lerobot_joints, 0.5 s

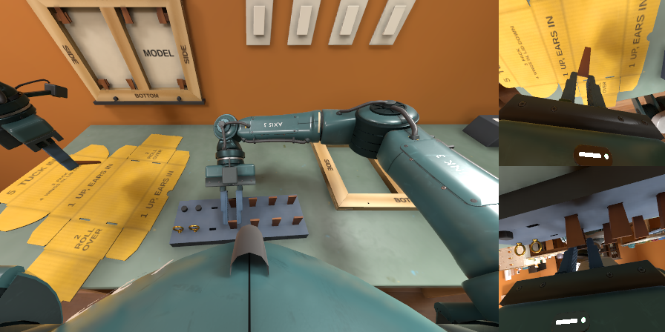R joints 86 4 -101 80 -41 96 71, 280 38 858, -81 -5 -59, 6 -100 0, 19. L joints 128 82 -117 107 -82 99 -6, 381 428 937, 0 0 -100, -50 -87 0, 19. Torso joints 289. Base. Head 0 47. Camera 109 0 1217, 68 0 -73, 0 -100 0
{"right_j1.pos": 86.5, "right_j2.pos": 4.4, "right_j3.pos": -100.8, "right_j4.pos": 80.5, "right_j5.pos": -40.5, "right_j6.pos": 96.3, "right_j7.pos": 70.5, "right_grip.pos": 18, "left_j1.pos": 128.2, "left_j2.pos": 81.7, "left_j3.pos": -117.0, "left_j4.pos": 106.9, "left_j5.pos": -81.7, "left_j6.pos": 99.0, "left_j7.pos": -5.5, "left_grip.pos": 18, "t1.pos": 289.1, "forward.pos": 0.0, "left.pos": 0.0, "turn_left.pos": 0.0, "pan.pos": 0.0, "tilt.pos": 47.1}

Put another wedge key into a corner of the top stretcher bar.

{"right_j1.pos": 91.2, "right_j2.pos": 5.3, "right_j3.pos": -98.1, "right_j4.pos": 82.2, "right_j5.pos": -36.5, "right_j6.pos": 99.0, "right_j7.pos": 73.1, "right_grip.pos": 0, "left_j1.pos": 128.2, "left_j2.pos": 81.7, "left_j3.pos": -117.0, "left_j4.pos": 106.8, "left_j5.pos": -81.6, "left_j6.pos": 99.1, "left_j7.pos": -5.5, "left_grip.pos": 0, "t1.pos": 288.9, "forward.pos": 0.0, "left.pos": 0.0, "turn_left.pos": 0.0, "pan.pos": 0.0, "tilt.pos": 47.0}
